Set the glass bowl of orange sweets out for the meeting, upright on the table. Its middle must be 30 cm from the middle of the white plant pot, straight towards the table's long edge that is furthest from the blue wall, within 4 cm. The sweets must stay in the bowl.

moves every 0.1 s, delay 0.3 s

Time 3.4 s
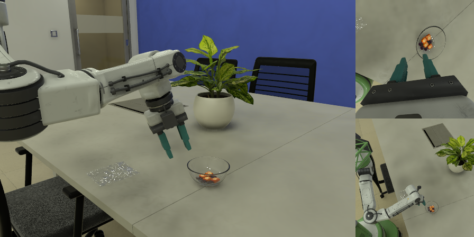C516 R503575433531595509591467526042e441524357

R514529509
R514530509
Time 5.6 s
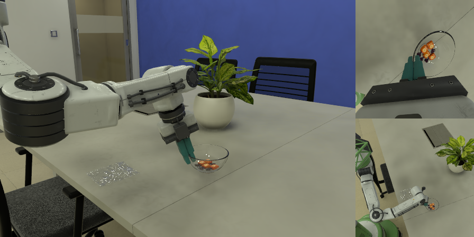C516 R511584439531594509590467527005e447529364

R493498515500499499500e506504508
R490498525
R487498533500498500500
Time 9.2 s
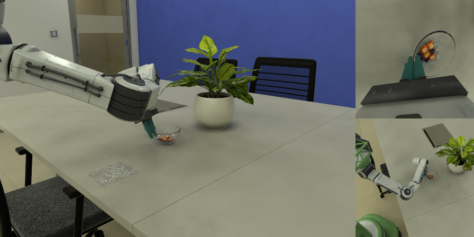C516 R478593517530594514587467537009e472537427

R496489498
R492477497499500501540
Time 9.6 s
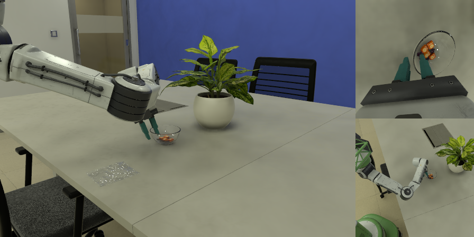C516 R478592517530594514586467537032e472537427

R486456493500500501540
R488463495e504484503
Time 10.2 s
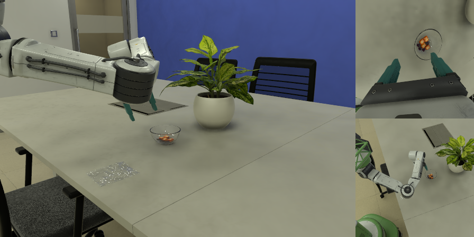C516 R470570514529595513587468538085e476527427

R500500500
hold
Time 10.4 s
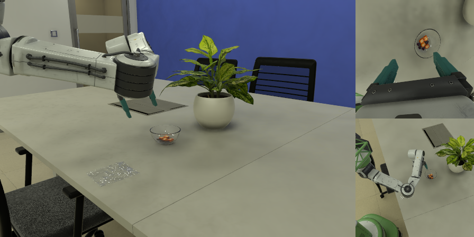C516 R469567513529595513587468538094e476523427

hold
hold
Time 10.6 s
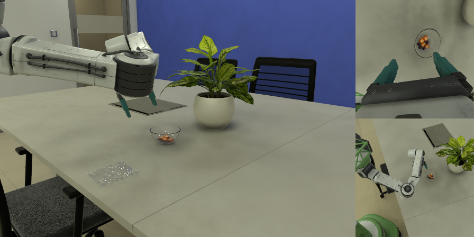C516 R469567513529595513587468538094e477523427

hold
hold
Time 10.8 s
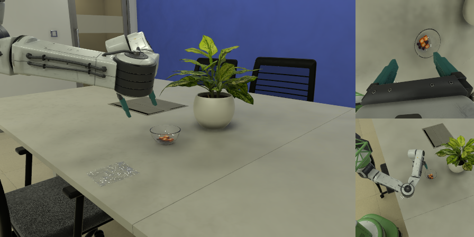C516 R469567513529595513587468538094e477523427

hold
hold
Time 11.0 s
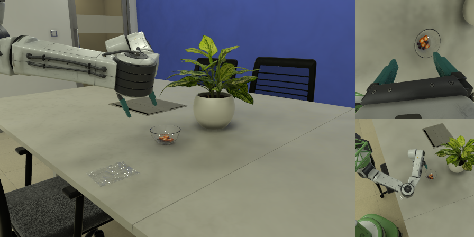C516 R469567513529595513587468538094e477523427

hold
hold
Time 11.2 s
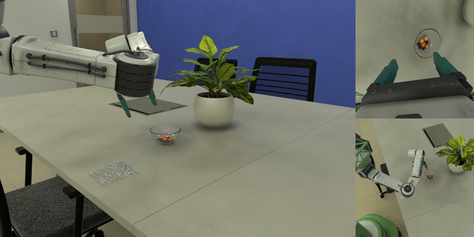C516 R469567513529595513587468538094e477523427

done
